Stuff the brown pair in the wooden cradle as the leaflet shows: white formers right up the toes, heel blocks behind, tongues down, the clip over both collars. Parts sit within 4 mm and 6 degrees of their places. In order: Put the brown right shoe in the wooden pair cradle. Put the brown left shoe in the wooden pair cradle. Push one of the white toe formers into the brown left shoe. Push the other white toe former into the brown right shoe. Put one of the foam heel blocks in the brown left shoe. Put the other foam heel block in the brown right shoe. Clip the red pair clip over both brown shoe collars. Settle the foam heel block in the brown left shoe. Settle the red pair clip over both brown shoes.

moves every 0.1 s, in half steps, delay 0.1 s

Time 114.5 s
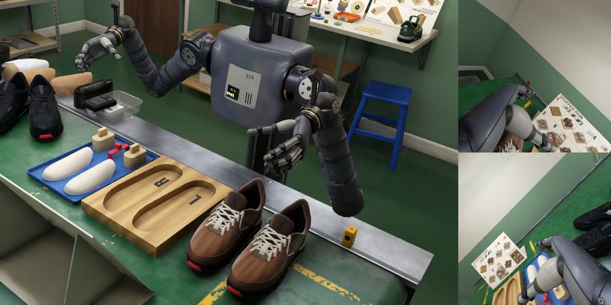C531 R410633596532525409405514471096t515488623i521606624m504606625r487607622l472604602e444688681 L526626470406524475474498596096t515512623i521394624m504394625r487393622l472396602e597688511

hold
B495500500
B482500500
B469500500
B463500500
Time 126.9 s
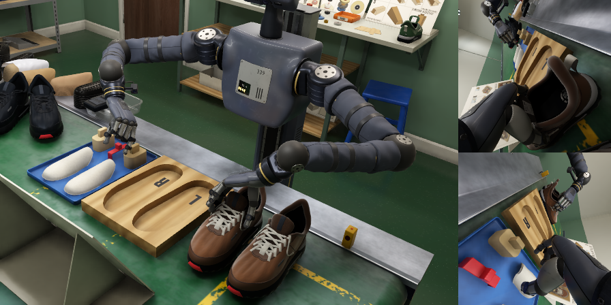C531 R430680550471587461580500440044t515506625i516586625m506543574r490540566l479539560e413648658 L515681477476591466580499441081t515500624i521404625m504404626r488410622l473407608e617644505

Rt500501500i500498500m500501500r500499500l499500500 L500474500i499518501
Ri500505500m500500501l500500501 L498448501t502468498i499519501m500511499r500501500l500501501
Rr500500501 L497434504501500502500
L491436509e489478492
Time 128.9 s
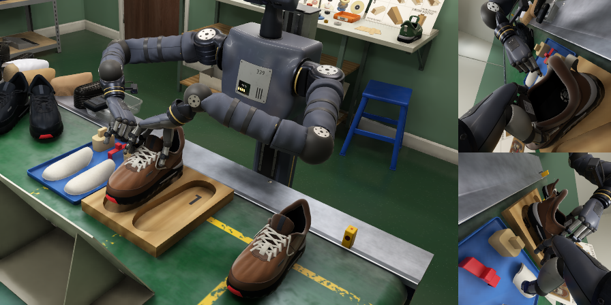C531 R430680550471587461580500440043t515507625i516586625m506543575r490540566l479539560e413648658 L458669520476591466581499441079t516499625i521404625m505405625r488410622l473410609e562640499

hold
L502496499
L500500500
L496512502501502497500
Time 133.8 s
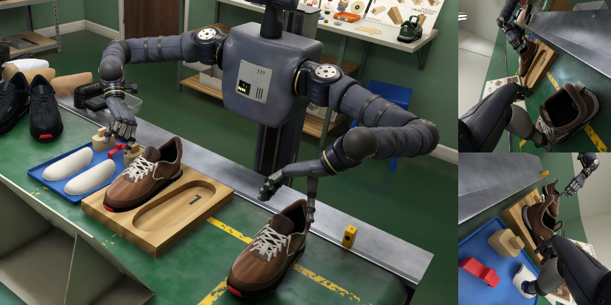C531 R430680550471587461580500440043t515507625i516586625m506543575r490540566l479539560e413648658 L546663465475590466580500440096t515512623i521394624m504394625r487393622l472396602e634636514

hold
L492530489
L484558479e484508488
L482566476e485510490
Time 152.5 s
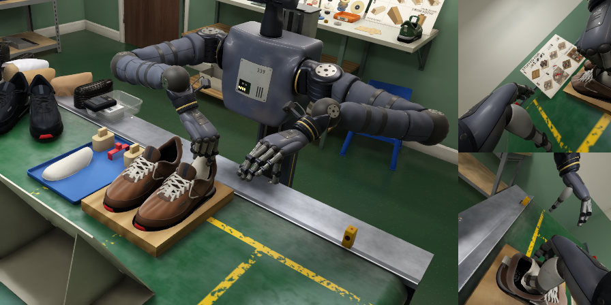C531 R495668516494600492577499436019t515521625i515564626m507545562r490542556l478542551e430637595 L529651478468590470576543548096t515512623i521394624m504394625r487393622l472396602e641632521

R492530489479502516500e493502508
R494530489479502516500e493502508
R495526491481500515500
R493524492484500513500
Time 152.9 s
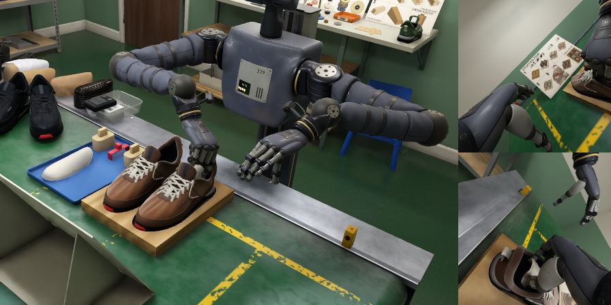C531 R493674513483596478576499435019t515521625i515564626m507545562r490542556l478542551e429638596 L529652478468590470576543548096t515512623i521394624m504394625r487393622l472396602e641633520

R493516492490500510500
R496508497
hold
hold
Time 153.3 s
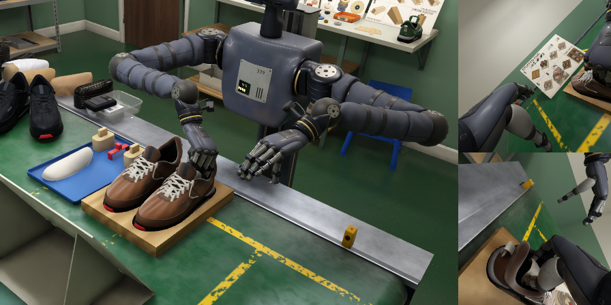C531 R492676512478594473576499435019t515521625i515564626m507545562r490542556l478542551e429638597 L529651478468590470576543548096t515512623i521394624m504394625r487393622l472396602e641633520

hold
hold
hold
R502500499
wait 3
R500498500t501508499i501492498
Rt500501500i500499500
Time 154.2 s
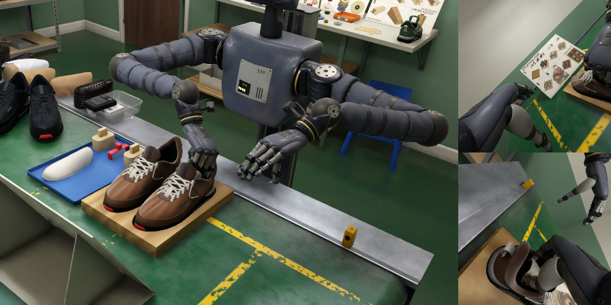C531 R492676512478594473576499435020t515520625i515565626m507545562r490542556l478542551e429638597 L529651478468590470576543548096t515512623i521394624m504394625r487393622l472396602e641633520

Rt500498500i500501500
Rt500497500i500503500
Rt500497500i500504500
R500496500t500497500i500505500
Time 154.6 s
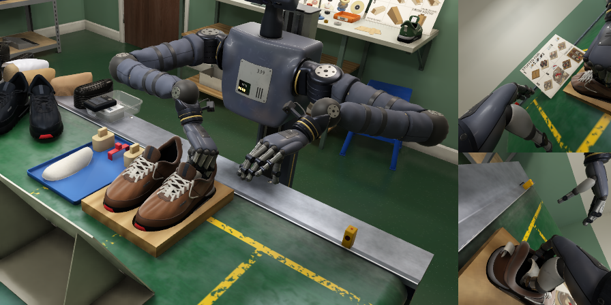C531 R492676512478594473576499435024t515517625i516566626m507545562r490542556l478542551e429638597 L529651478468590470576543548096t515512623i521394624m504394625r487393622l472396602e641633520

R500482500t500499500i500505500
R500468500t500502500i500504500
R502458504m500500501
R504450507t500504500i500503500m500499505r500498503l500499501
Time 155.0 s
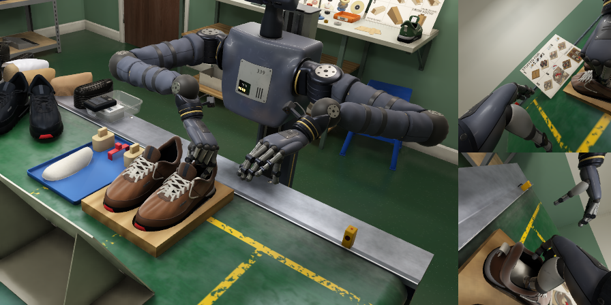C531 R492670512478594473576499435026t515517625i516571626m507545563r490542556l478542551e429635596 L529651478468590470576543548096t515512623i521394624m504394625r487393622l472396602e641633520

R508442511i500502500m500499506r500499506l501498505
R509440513i500501500m500500506r500499505l500499504
R508462510t500502500m499500506l500499503
Rm499499505r500500502l501498503
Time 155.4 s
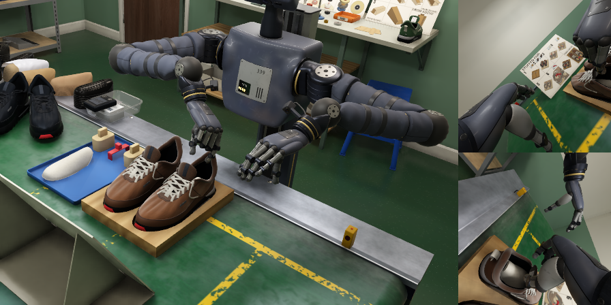C531 R494659514478594473576499435024t515520625i515573626m507544570r490541561l478540555e429630596 L529651478468590470576543548096t515512623i521394624m504394625r487393622l472396602e641633520

Rm500499504
Rm500500502r500500502l501499503
R493500504t500497500i500503500r500500502
R462500523498500501500t500488500i500511500r500500502e474500535 L500498500
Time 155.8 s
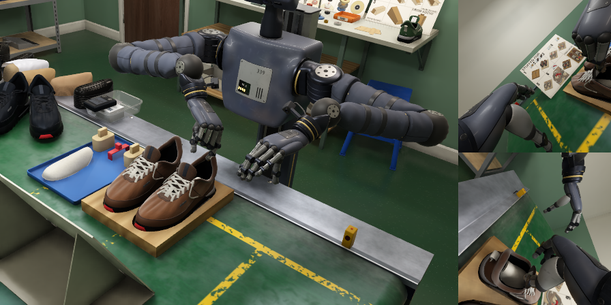C531 R493659515478594473576499435023t515521625i516573626m506544574r490540564l479538558e429630596 L529651478468590470576543548096t515512623i521394624m504394625r487393622l472396602e641633520

R430500543496498502500t500486500i500513500r500500502l500501501e454500566
R413500554495498503500
R412500555496498505500t500495499
R412500552497498504500
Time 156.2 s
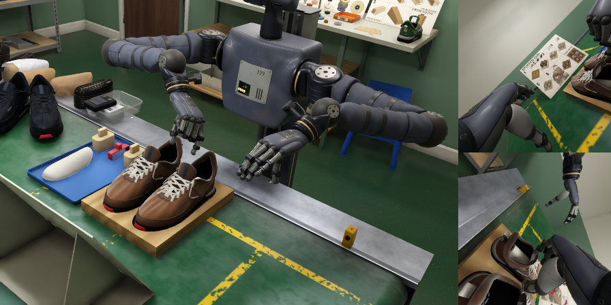C531 R476659525477592470577499436042t515508625i516586626m506544574r490540566l478539559e419631613 L529651478468590470576543548096t515512623i521394624m504394625r487393622l472396602e641633520

R414500551497496504500
R414502552497496504500
R414504551497498504500e479506587 L494500506
R416508551497498504500e485506586 L470502523
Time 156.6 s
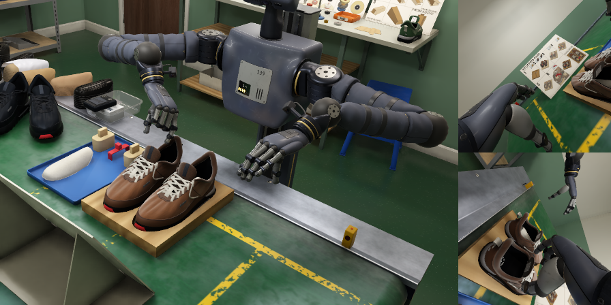C531 R458660536475591467579499438043t515507624i516586626m506544574r490540566l478539559e412634632 L529651478468590470576544548096t515512623i521394624m504394625r487393622l472396602e641633520

R419514549497498504500e490510585 L445502541
R423524547 L429502550
R425528543498500501500 L428500551
R431530540496500502500 L428498551500498500500
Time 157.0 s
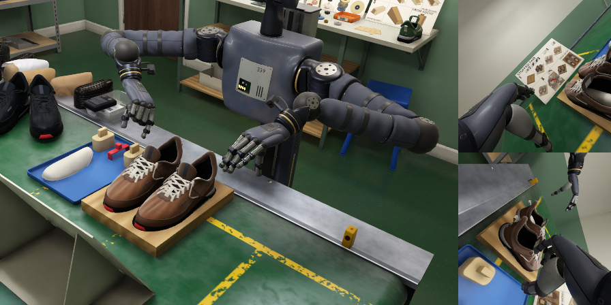C531 R441664546474590465579499439043t515507624i516586626m506544574r490540566l478539559e411636650 L515652488468590470576543548096t515512623i521394624m504394625r487393622l472396602e629636510

R433534541 L429498550
R433536541499498503500 L430500552e405514456
R433538541499498503500e507506555 L430502552e406508462
R431538540 L429500550
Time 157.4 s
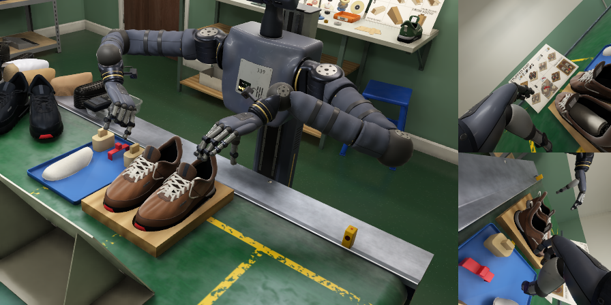C531 R426672555473589463580500440043t515507624i516586626m506544574r490540566l478539559e413639663 L500652499468590470576543549096t515512623i521394624m504394625r487393622l472396602e609640501

R431534540496498502500 L429498550
R433538541 L430500552500498500500
R439534538499500503500 L433500548
R461522524499500503500 L457500530
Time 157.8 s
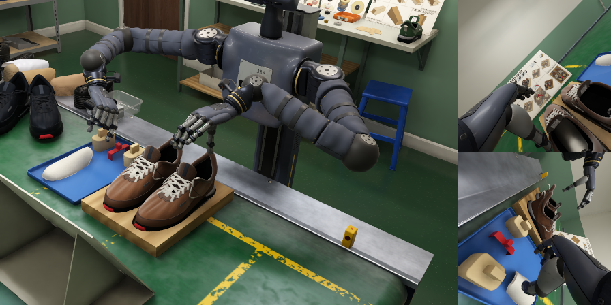C531 R412680564472588462580500441043t515507624i516586626m506544574r490540566l478539559e415640672 L485652510469590469575543550096t515512623i521394624m504394625r487393622l472396602e586642497

L487500509
hold
hold
hold
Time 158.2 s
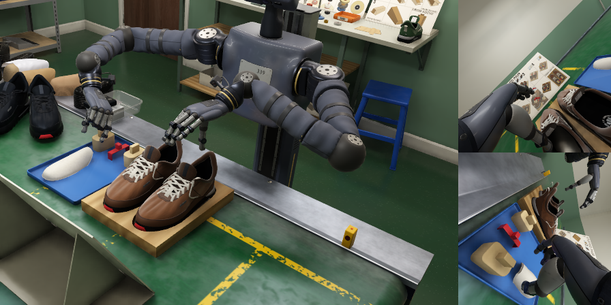C531 R410680565471588461581500441043t515507624i516586626m506544574r490540566l478539559e415640673 L483652511469590469575543550096t515512623i521394624m504394625r487393622l472396602e583642497

hold
L498500501
R500500500 L498500501
hold
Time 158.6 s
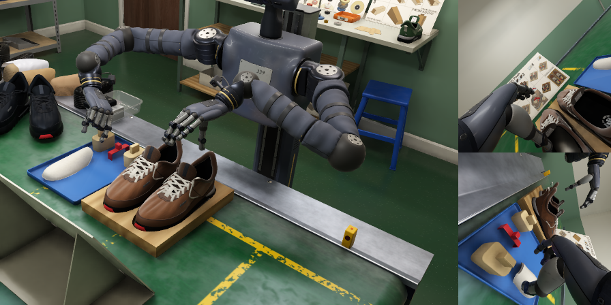C531 R410681565471588461580500441043t515507624i516586626m506544574r490540566l478539559e415640673 L483652511469590469575543550096t515512623i521394624m504394625r487393622l472396602e583642497

hold
R493522492t500507500i499496499 L504534500e513512502
R488542482 L508568498e525530504
R486546478i500496500 L509582495
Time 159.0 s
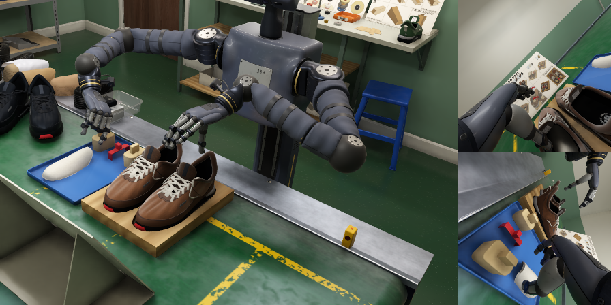C531 R409685563472588461581500441037t515512624i515583625m506544574r490540566l478539559e415642671 L484659511469590469575543550096t515512623i521394624m504394625r487393622l472396602e585645497

R488540482t500504500i500494500 L507578496
R488534486t500503500 L504568500
R490526490t500503500i500495500 L502554499
R496514493t500503500i500495500 L494538489496500502500
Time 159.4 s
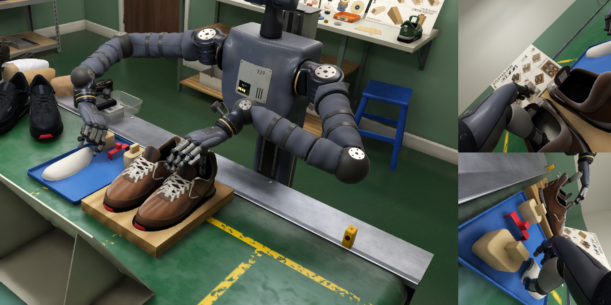C531 R406693560472588461581500441030t515516624i515577625m506544574r490540566l478539559e414645667 L485673511469590469575543550096t515512623i521394624m504394625r487393622l472396602e589654499

Rt500504500 L488524479496500505500
R500500500t500504500i500495500 L486512474493500508500
Rt500504500i500496500 L484506470493500508500e505504502
Rt500504500i500496500 L483502468493500508500e503500501
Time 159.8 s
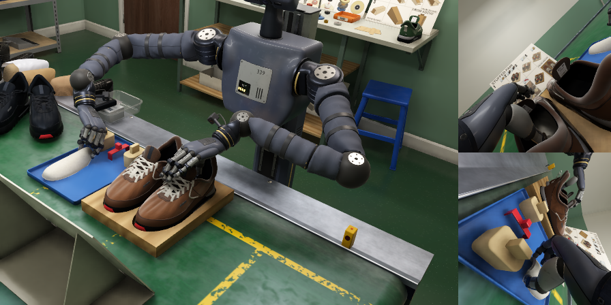C531 R406693559471588461580500441023t515520624i515572625m506544574r490540566l478539559e414645666 L481677505464587465573549547096t515512623i521394624m504394625r487393622l472396602e590656500

Rt500504500i500496500 L482502471492500507500
Rt500504500i500496500 L485502476494500506500
Rt500501500i500498500 L483500482
Rt501505499i501494499m500500499r500500499l500500499 L483498493
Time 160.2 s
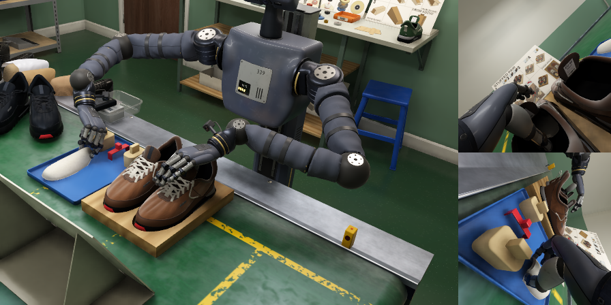C531 R406693559471588461580500441020t515522624i515570626m506544574r490540566l478539559e414645667 L477677500461584462571554545096t516513623i521394624m504394625r487393622l472396602e590657500

Rt501510498i501490498m500500497r500500497l501500497 L483498507
Rt501512497i502488497 L499496519502500499500t499499500
R500496500t500514497i501486496m500500497r500500497l501501497 L514488526503500496500
R500472500m500500497r500500497l501501497 L511462517506500494500
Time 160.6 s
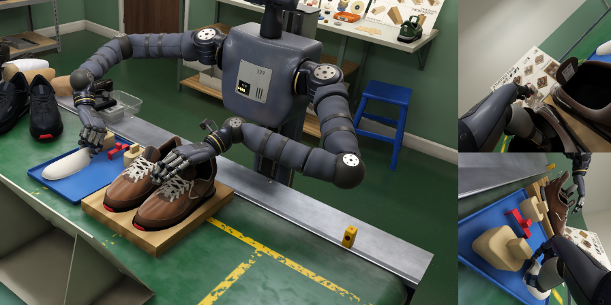C531 R406693559471588461580500441018t515524624i516568625m506544571r490540563l479539556e414645667 L477676503462585463572552546096t515513623i521394624m504394625r487393622l472396602e587657500

R503444501t501514497m500500497e498478501 L499438498507500492500e485454485
R511430499502500499500i502487497m500500497r500500497l500500498e496472497 L490430485507500492500e481446485
R526430497504500495500m500500497r500501497l500500498 L484432479506500494500e478452489
R552428495510500492500m500500497l500500498 L488430482504500495500
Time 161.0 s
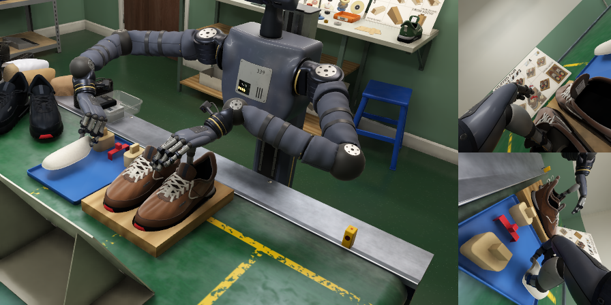C531 R408680559473589462580500441018t515524624i515568625m506544567r490541559l479540553e414641666 L475662501466588467574546548096t515512623i521394624m504394625r487393622l472396602e583647498

R573426492513498491500i502486497m500500497r500501498l500501498 L495428487504500495500
R581424490515498490500 L518436490
R584424491515498490500m500501498r500501498 L543454490502500499500
R584426491515500490500 L573480483
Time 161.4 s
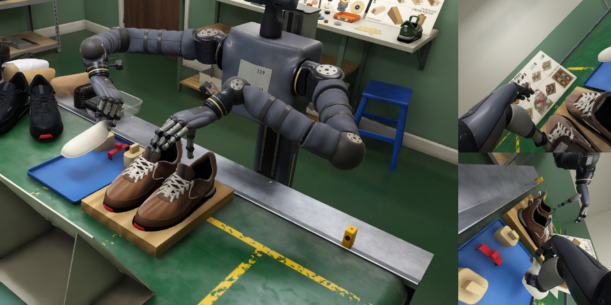C531 R425664558479594471581500441018t515524624i515568625m506544564r490542557l478541552e412636659 L479649499469590469575543549096t515512623i521394624m504394625r487393622l472396602e585640497

R585426492515500490500e495466448 L592500477e604494511
R587426491515498490500e497462445 L602510474e617490523
R584428491515498490500e499462436 L602508474
R587436491518498488500r500501499l500501499e502466433 L602510474
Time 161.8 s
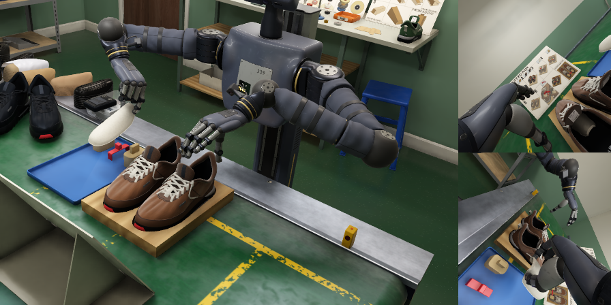C531 R444648556487597482581500442018t515524624i515568625m506545563r490542556l478541551e411629647 L500650493468590469575544549096t515512623i521394624m504394625r487393622l472396602e610638501

R593446490521498484500e507462430 L594510476
R598456487524498482500 L559506486
R600462486526498481500
R600468486528498480500
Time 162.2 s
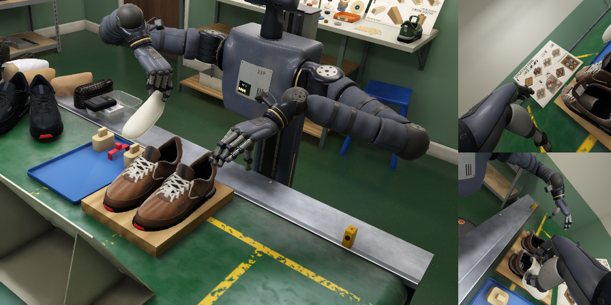C531 R466638554499600500582500443018t515524624i515568625m506545563r490543555l478542550e413621631 L513651490468590469575544549096t515512623i521394624m504394625r487393622l472396602e625637508

R592472489526498481500
R561482494516498487500
hold
R501500502
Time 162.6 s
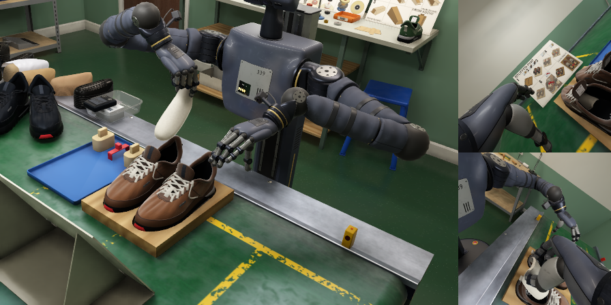C531 R480634553508599512583500444018t515524624i515568625m506545563r490543555l478542550e417619620 L513651490468590469575543550096t515512623i521394624m504394625r487393622l472396602e625637508

hold
L500500500
hold
R502498499 L504500498
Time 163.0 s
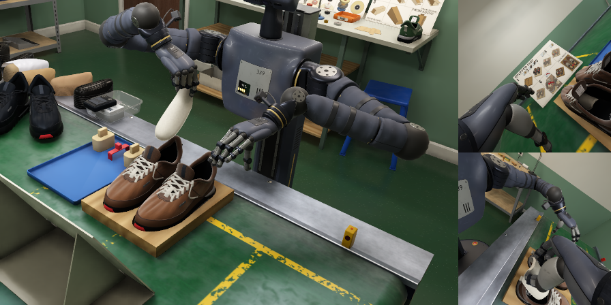C531 R479634553509599512583500444018t515524624i515568625m506545563r490543555l478542550e417619620 L513651490468590469575543550096t515512623i521394624m504394625r487393622l472396602e625637508

R502498499 L504500498
hold
hold
hold
hold
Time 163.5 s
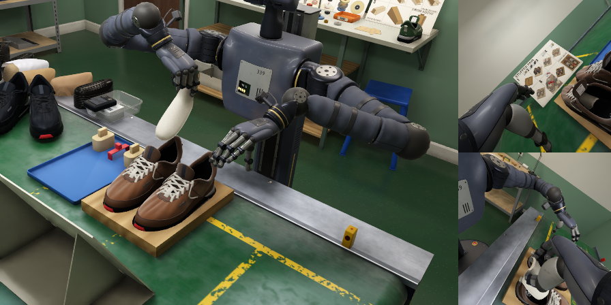C531 R479634553509599512583500444018t515524624i515568625m506545563r490543555l478542550e417619620 L513651490469590469575543550096t515512623i521394624m504394625r487393622l472396602e626637508

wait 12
R500500500
hold
hold
hold
hold
hold
hold
hold
hold
hold
hold
hold
R499526494502502499500
R497552486505504497500e496524500
R492560481505504497500e495524503
R488554479501504497500
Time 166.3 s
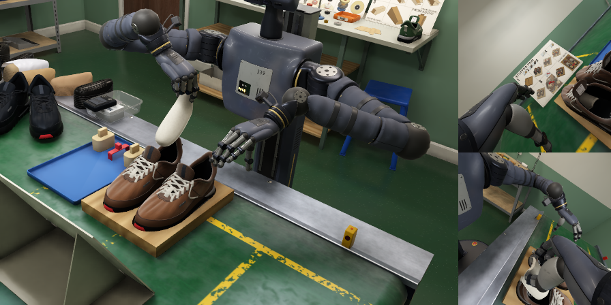C531 R479641551510598514582500443018t515524624i515568625m506545563r490543555l478542550e416622620 L513651490468590469575543550096t515512623i521394624m504394625r487393622l472396602e626637508

R486548478
R485546476
R485542476499500503500
R484540475497500504500
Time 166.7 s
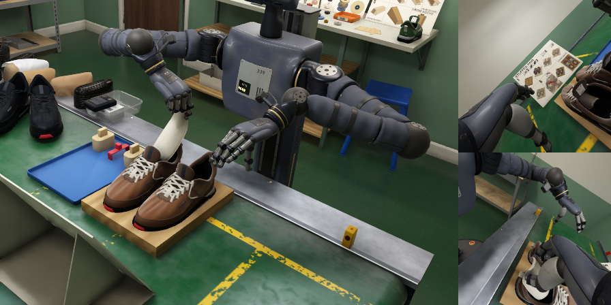C531 R476651546511598514581499442018t515524624i515568625m506545563r490543555l478542550e416628618 L513651490469590469575543550096t515512623i521394624m504394625r487393622l472396602e626637508

R484538475495500503500
R483536477493500504500
R485532481491500505500
R485530481490500508500
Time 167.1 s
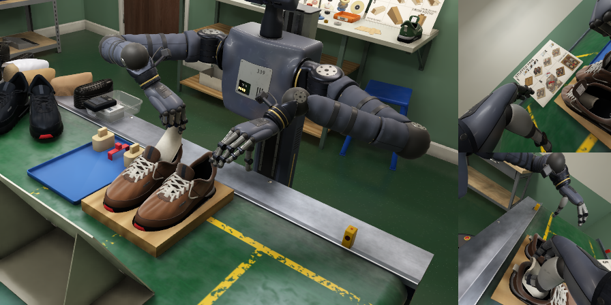C531 R472660541508599511581499442018t515524624i515568625m506545563r490543555l478542550e417632617 L513651490469590469575543550096t515512623i521394624m504394625r487393622l472396602e626637508

R488528482489498508500
R490528485487498509500e499506503
R489528488482498510500e494504515
R487528489481498511500e493508520
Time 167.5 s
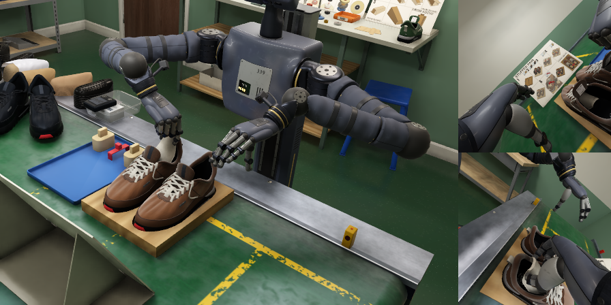C531 R469666537502600502582499443018t515524624i515568625m506545563r490543555l478542550e416634619 L513651490468590469575543550096t515512623i521394624m504394625r487393622l472396602e626637508

R488528491480498513500e496512514
R491528491478498514500
R493528492478498514500
R493526492480498513500
